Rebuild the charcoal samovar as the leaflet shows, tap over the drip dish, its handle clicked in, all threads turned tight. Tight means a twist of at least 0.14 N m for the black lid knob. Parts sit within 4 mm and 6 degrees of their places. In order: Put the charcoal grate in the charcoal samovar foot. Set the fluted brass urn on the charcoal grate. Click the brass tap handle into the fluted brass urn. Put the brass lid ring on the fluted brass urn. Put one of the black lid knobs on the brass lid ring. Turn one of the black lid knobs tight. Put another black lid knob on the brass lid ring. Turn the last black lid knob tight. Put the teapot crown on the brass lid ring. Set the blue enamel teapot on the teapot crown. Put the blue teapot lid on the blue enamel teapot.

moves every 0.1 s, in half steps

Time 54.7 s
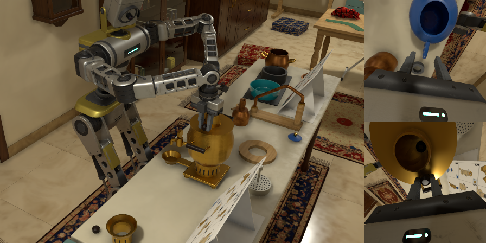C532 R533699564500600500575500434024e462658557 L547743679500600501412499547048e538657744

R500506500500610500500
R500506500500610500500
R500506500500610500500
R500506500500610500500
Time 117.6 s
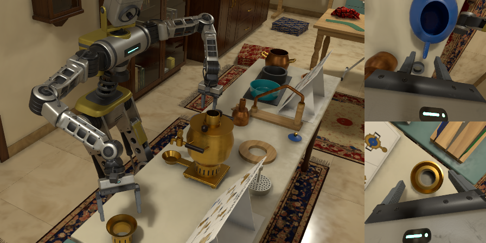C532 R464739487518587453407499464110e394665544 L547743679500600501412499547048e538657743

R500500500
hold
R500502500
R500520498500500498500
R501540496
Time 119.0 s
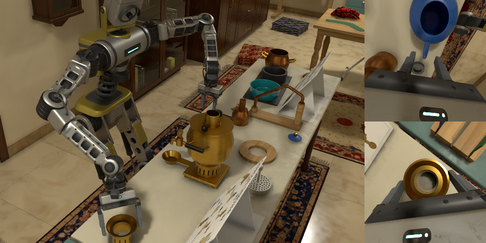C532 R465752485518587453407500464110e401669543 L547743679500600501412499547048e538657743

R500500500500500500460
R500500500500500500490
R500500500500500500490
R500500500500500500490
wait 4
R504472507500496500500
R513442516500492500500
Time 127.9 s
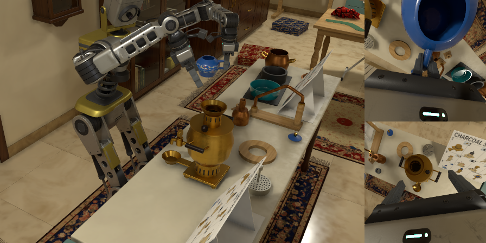C532 R523647562549587504508501400110e435636548 L560679661501600499508500600012e539636730

L510448484501522502500
L504476493501510502500
hold
hold
hold
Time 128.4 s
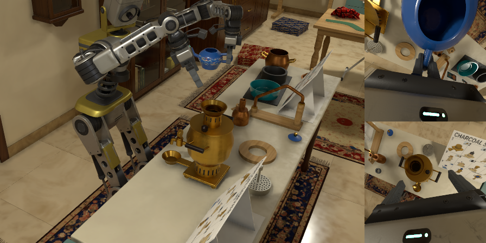C532 R523647562549587504508501400110e435636548 L562673659501600500518500598012e539634726

L500500500
B500500497
L500500500500500502500 B500500488
B500500475
R497500497 L499498498 B500500461
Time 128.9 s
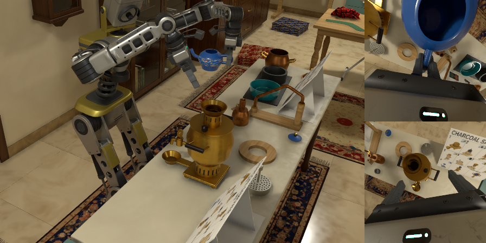C532 R519647559549587503504500400110e431636548 L561673655500600499522501598012e541634722

B500500449
B500500440
R498500500 L498498500 B500500432
L498498500 B500500427
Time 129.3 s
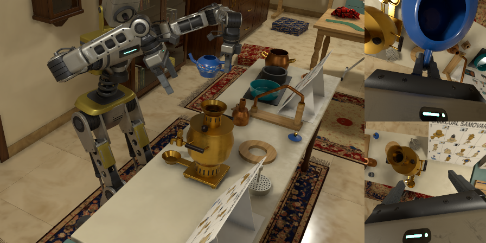C532 R498647545549587494487501401110e409637550 L557673632500600500538500592012e548634702

Le498492500 B500500424
B500500424
B500500426
L500498500 B500500431
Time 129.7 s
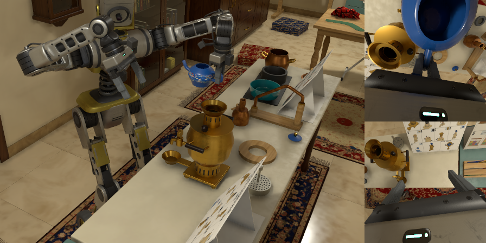C532 R468647533546587483465501406110e383636558 L545673605500600500558500581012e552633676

B500500438
B500500447
L500498502 B500500458
B500500471
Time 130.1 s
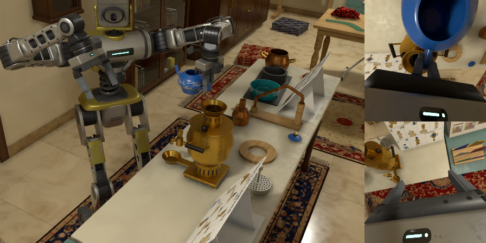C532 R446647529543587476450501413110e365636568 L533673588500600500571500571012e551633656

R502500500 L501498502 B500500485
R504500501 L503498505
hold
hold
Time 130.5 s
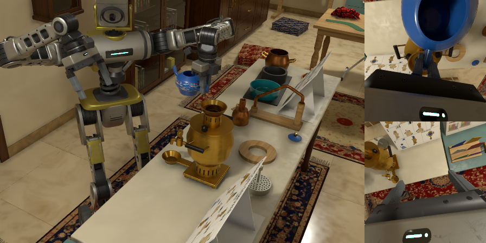C532 R442647529542587475448501414110e363636569 L531673586500600499572500569012e551633654

hold
hold
hold
hold
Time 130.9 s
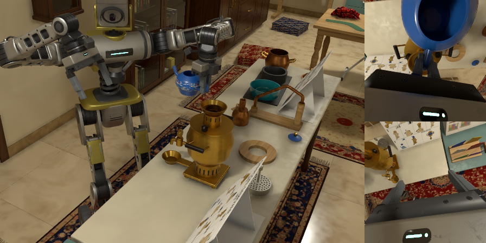C532 R442647529542587475448501415110e363636569 L531673586500600499572500569012e551633654

L499496498502482500500
L499496496502464500500
L500494494502450500500
L500494494502444500500
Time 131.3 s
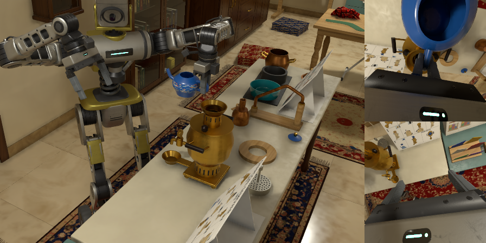C532 R442647529542587475448501415110e363636569 L531672585500600500555500584012e551632653

L498494491500442502500
L498494491500442502500
L498494491501442502500e491486496
L498494491502440500500
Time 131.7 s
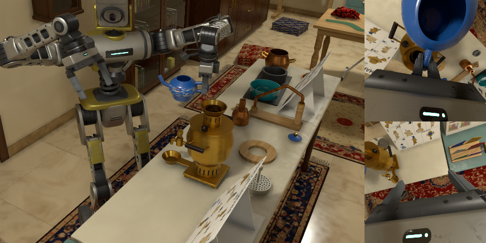C532 R442647529542587475448501415110e363636569 L531671583500600501508499600012e549630651

L498494491500440500500
L498494493500442502500
L498492493499442504500
L498492491500440502500
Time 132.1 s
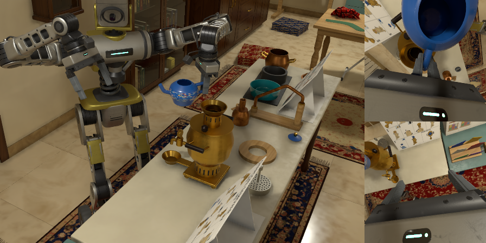C532 R442647529542587475448501415110e363636569 L530670581499600500470500595012e547628650

L498494491500440502500
L498494491500442502500
L498492491498442501500e490486498
L499492489498440501500e488482499
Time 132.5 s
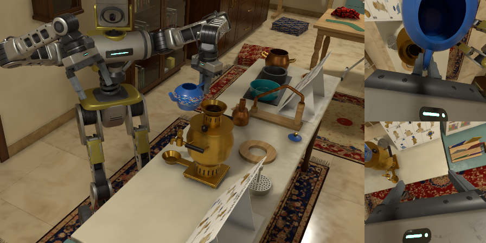C532 R442647529542587475448501415110e363636569 L530669579499600500432500573012e546626649

L499492489498440501500e490488498
L499492489498442501500e493490496
L498492491498442501500
L498492491498440501500
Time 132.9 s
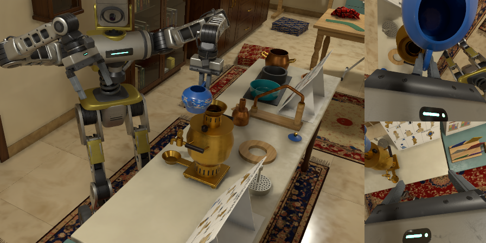C532 R442647529542587475448501415110e363636569 L530668577499600498405500531012e543624648

L499492489498440501500
L499492489496442501500
L501492490496442501500
L501492490498440500500
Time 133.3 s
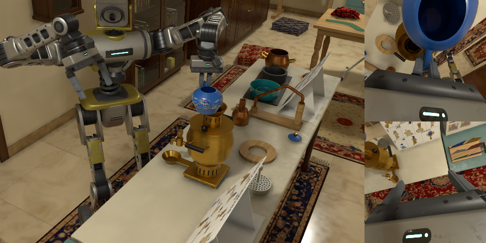C532 R442647529542587475448501415110e363636569 L530666575500600497401499487012e542622647

L499492489498440500500
L499494489498442500500
L501494490496442499500e483484494
L501494488496440499500
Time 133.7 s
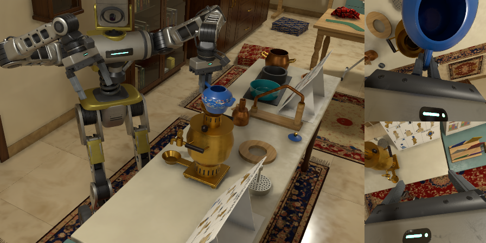C532 R442647529542587475448501415110e363636569 L530666572502600496416500445012e539620645

L501494488498440500500
L501496488498442500500
L501498488499442498500
L501498488500440498500
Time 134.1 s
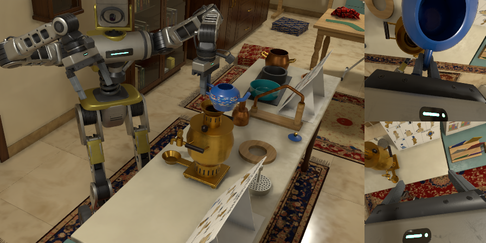C532 R442647529542587475448501415110e363636569 L530665570503600497443500418012e535618643

L501498490500440500500
L501500488498442500500
L501502488498442500500
L499502487500440500500
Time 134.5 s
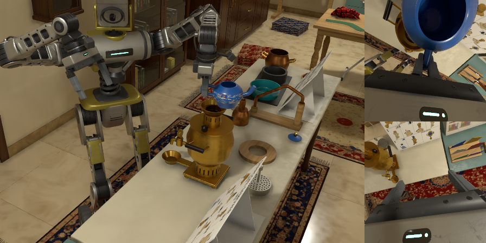C532 R442647529542587475448501415110e363636569 L530666567503600499490499400012e532618640

L501502488500440500500
L501502488500442500500e493510480
L501504488500442500500e492510482
L501504486500440500500e486504482
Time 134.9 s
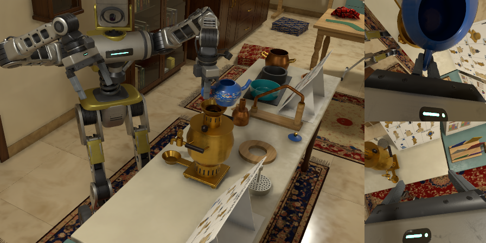C532 R442647529542587475448500415110e363636569 L530667564502600501534500406012e530619636

L501504486498440500500
L501504488498442500500e498512485
L501504488500442502500
L501504486500442502500
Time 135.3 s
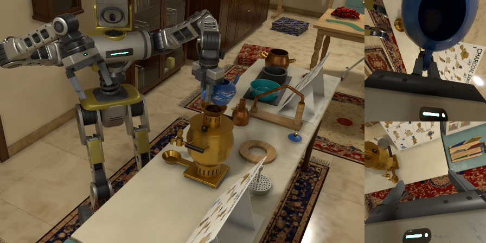C532 R442647529542587475448501415110e363636569 L531668561500600501571500430012e529622633

L499504487500448500500
L501502490500458498500
L501500494500474500500
hold
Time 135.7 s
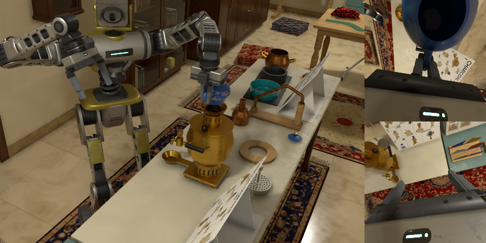C532 R442647529542587475448501415110e363636569 L531669559500600500587500451012e527622631

hold
hold
L500514502
L498530501502500499500
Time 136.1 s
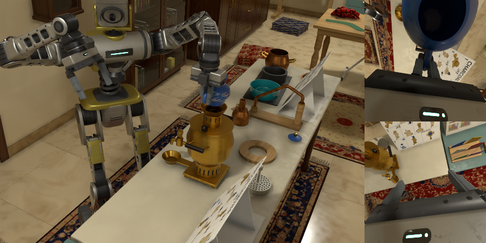C532 R442647529542587475448501415110e363636569 L531671559500600500587500451012e527623631

L500532502
L500526500
L500520500
L500518500
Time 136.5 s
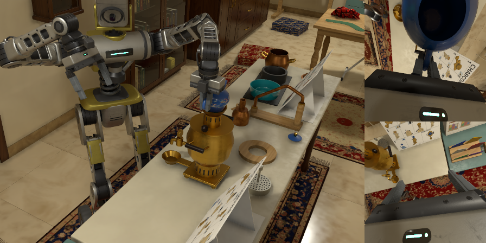C532 R442647529542587475448501415110e363636569 L531677559500600500587500451012e529624631

L500514502
L500512502
hold
hold
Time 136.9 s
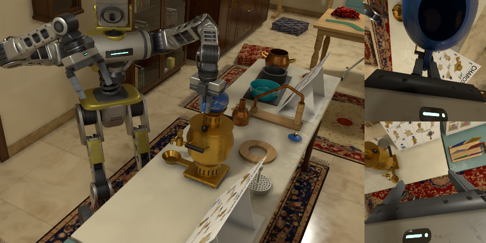C532 R442647529542587475448501415110e363636569 L530678559500600501587500451012e530625631

hold
L500504500500498500528
hold
hold
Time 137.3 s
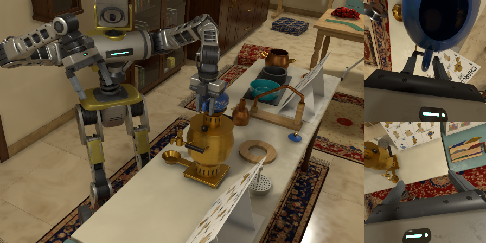C532 R442647529542587475448501415110e363636569 L530679559500600501588500452040e530625631

hold
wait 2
L500478500
L500456500
L501436502500502500500
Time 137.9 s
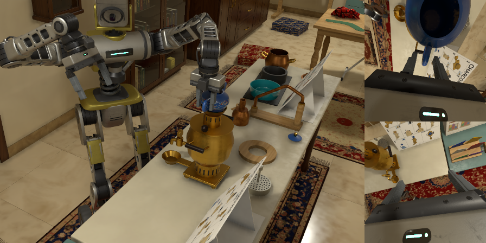C532 R442647529542587475448501415110e363636569 L531673559500600501587500452040e529624631

L508426508500504500500
L532428529503512497500
L560440550508522494510
L580462566512528493500
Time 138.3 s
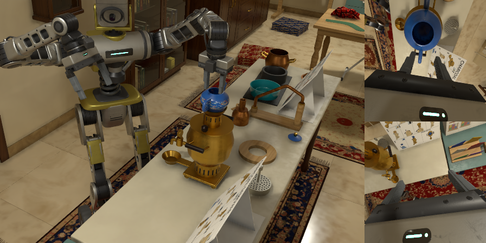C532 R442647529542587475448501415110e363636569 L539659567504600504581499442050e528620634

L589486574513530491500
L590504576513532489500
L590514576511532488500e543492560
L589524574511530488500e546502563
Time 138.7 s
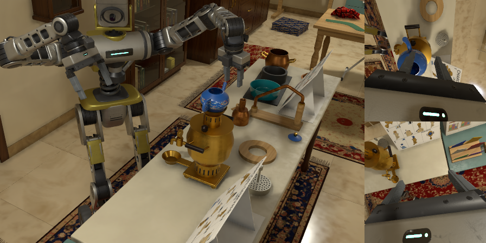C532 R442647529542587475448501415110e363636569 L556659581512599510567499426050e537618645

L587532573511528488500e552516565
L585538571510526486500
L583544570510526486500e547528566
L580552568510524484500e548538564
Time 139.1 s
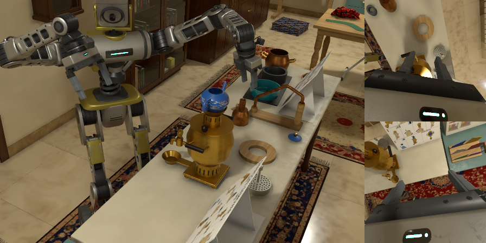C532 R442647529542587475448501415110e363636569 L577669598525596514549500413050e548622659

L577558565508522484500e546548561
L575562562508520485500e540552564
L573564562506520485500e536558563
L572566559506520483500e531564564
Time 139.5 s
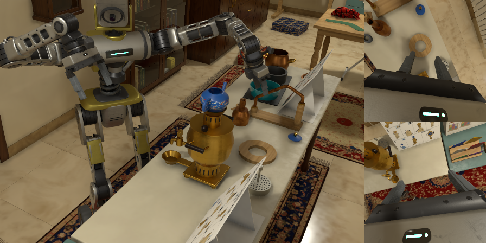C532 R442647529542587475448501415110e363636569 L593682612538591514535499406050e557634673

L570568559506520483500e526564562
L570570559506518485500e519566563
L570572557504518484500e512558559
L569574554504520484500e506556559
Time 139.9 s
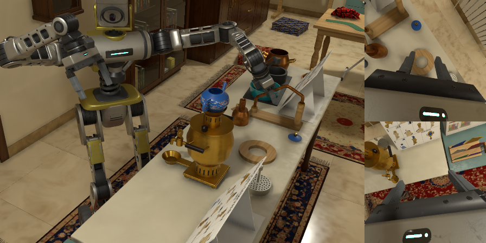C532 R442647529542587475448501415110e363636569 L609698624550586511521500402050e561647686

L569572554501520486500e503554554
L569572554501520486500
L569572553501520486500
L568574550501520486500
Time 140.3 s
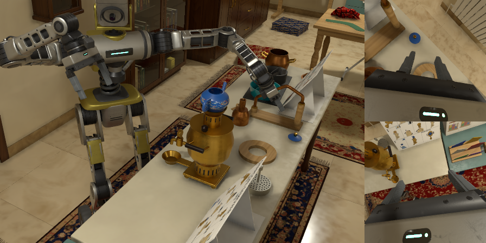C532 R442647529542587475448501415110e363636569 L622711634559581505508500400050e561657697

L570574551500520485500
L568576548499520487500
L567578546499518487500
L566580541499518487500e502518490
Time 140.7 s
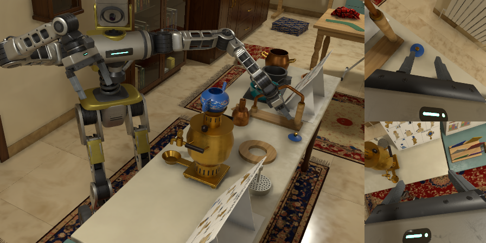C532 R442647529542587475448501415110e363636569 L638730646567574495492500400050e560661701

Re502504499 L563580535499516489500e506522477
L552572523498512493500
L536560511497508497500
L518532501
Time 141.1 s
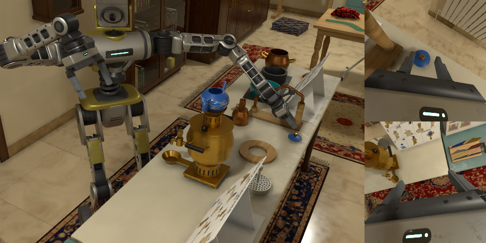C532 R442647529542587475448501415110e363637569 L648744650570571488483500401050e562666695

L506510500
hold
hold
L502508500
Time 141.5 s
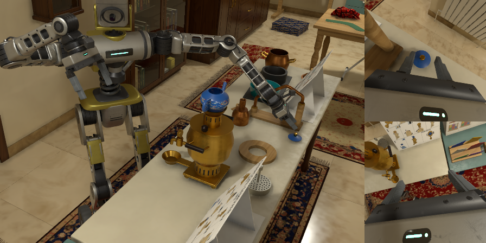C532 R442647529542587475448501415110e363637569 L648744650570571488484499401050e562666693

L504518501500498498484
L508528502
L512534501
L517540498
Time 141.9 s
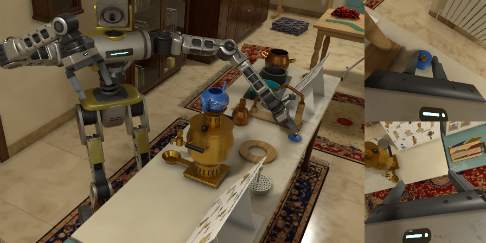C532 R442647529542587475448501415110e363637569 L650751650570570489485500401034e562669689

L517542496e498542458
L513534497e495538470
L508522500
hold
